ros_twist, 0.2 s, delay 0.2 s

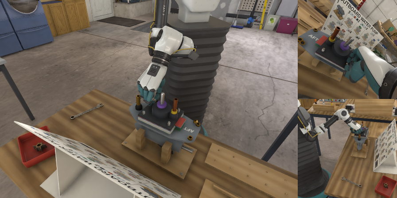R 444 -338 191, 0 0 -100, 70 -72 0, 2, tips 17 34 106, 19 58 108, 6 44 72, -10 40 64, -22 39 58. Base. Camera 891 -458 562, -77 18 -61, 21 98 1

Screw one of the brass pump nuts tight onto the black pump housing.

twist: {linear: {x: 0.002, y: 0.000, z: 0.000}, angular: {x: 0.01, y: -0.01, z: -1.00}}
gripper: {position: 0.000}
thumb: {thumb_x: -0.016, thumb_y: -0.074, thumb_z: 0.046}
index: {index_x: -0.016, index_y: 0.072, index_z: 0.052}
middle: {middle_x: 0.000, middle_y: -0.001, middle_z: 0.011}
ring: {ring_x: 0.000, ring_y: 0.000, ring_z: 0.012}
little: {little_x: -0.002, little_y: 0.000, little_z: 0.007}
cmd_vel: {linear: {x: 0.000, y: 0.000}, angular: {z: 0.00}}
